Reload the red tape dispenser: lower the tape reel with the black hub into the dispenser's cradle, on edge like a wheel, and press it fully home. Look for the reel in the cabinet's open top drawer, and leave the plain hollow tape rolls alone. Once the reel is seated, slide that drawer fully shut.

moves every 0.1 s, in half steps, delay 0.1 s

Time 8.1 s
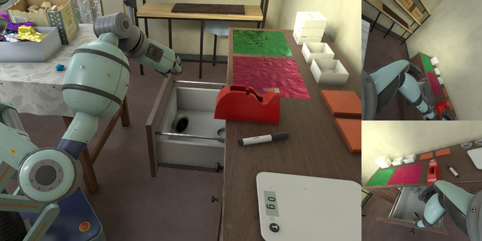C537 R491587431493568573592532479050t515514624i524579626m506580625r490540566e439595336 L402540499581519444452468419096t515512623i521394624m504394625r487393622e306585536

R532542602473498513500
R532542602475498514500
R532544600476500512500
R532548596476500512500
R527550590478498511500
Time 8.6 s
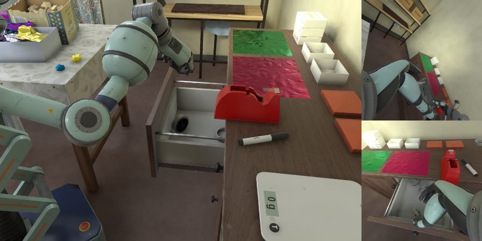C537 R500600456483581556588538472051t515514624i524579626m506580625r490540566e448590367 L402540499581519444452468419096t515512623i521394624m504394625r487393622e306585536

R524560579481498509500
R517578565483500508500
R510594546488500507500
R503604528
R499606512498500501500
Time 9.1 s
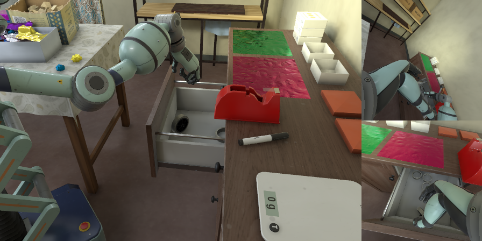C537 R506620472475587543585541467051t515514624i524579626m506580625r490540566e445583392 L402540500581519444452468419096t515512623i521394624m504394625r487393622e306585536

R495606503
R494590500
R493570496
R495540496
R493518496
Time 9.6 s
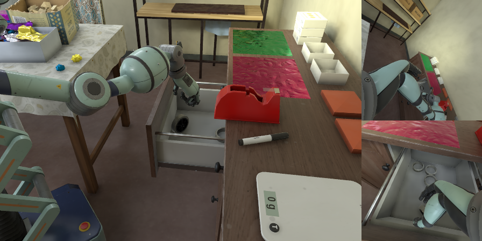C537 R506644473474587542585541467051t515514624i524579626m506580625r490540566e440589397 L402540500581519444452468419096t515512623i521394624m504394625r487393622e306585536

hold
hold
hold
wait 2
R495492495
hold
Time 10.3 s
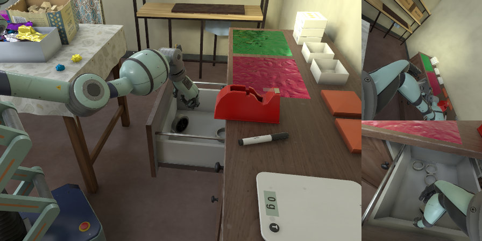C537 R506645473474587542585541467051t515514624i524579626m506580625r490540566e440590397 L402540499581519444451468419096t515512623i521394624m504394625r487393622e306585536

hold
hold
R497508482498506501500
R498524468493510502500
R499542466493508504500
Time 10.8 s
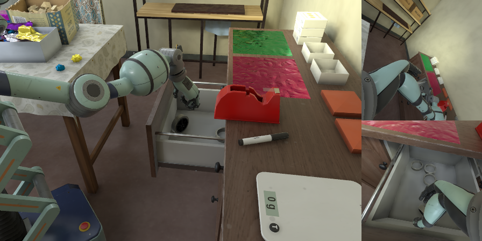C537 R506646471475588541584541464051t515514624i524579626m506580625r490540566e440590397 L402540500581519444451468419096t515512623i521394624m504394625r487393622e306585536

R496552476495506503500
R492550485
R489542489
R488532490500500500500
R488526490
